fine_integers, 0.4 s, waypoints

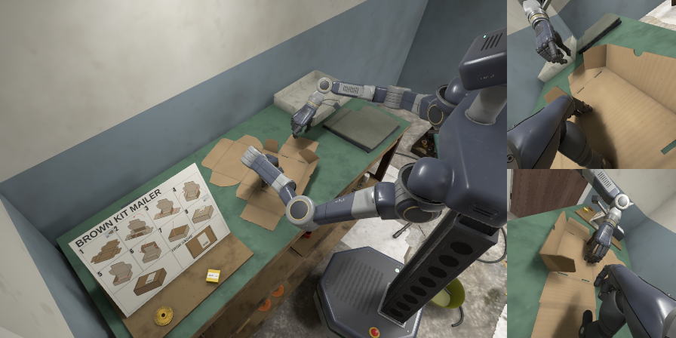R 569 -167 909, 3 9 -100, 25 96 9, 29, tips 16 16 107, 16 78 108, 7 43 75, -10 40 66, -21 39 60. L 587 65 844, 1 -2 -100, -2 100 -2, 96, tips 16 11 123, 21 -99 126, 3 -106 124, -12 -103 122, -28 -102 103. Base. Camera 159 822 1840, 38 -56 -74, -83 -55 -1
56866,-16672,90853,3910,30901,1417,2933,1581,1625,10678,1635,7771,10791,651,4345,7454,-1013,4014,6629,-2097,3940,5952,58723,6546,84443,-375,31337,-296,9600,1552,1074,12332,2078,-9881,12628,335,-10564,12367,-1247,-10287,12158,-2811,-10235,10323,0,0,0

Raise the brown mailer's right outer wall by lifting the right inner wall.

53992,-22855,87705,1103,31292,1350,2906,1548,1592,10634,1636,7781,10793,602,4345,7429,-976,4020,6614,-2060,3939,5948,58464,6780,83167,-280,31441,-29,8291,1456,533,12513,2078,-10031,12628,435,-10118,12495,-1253,-10289,12155,-2813,-10238,10321,-3,7,1
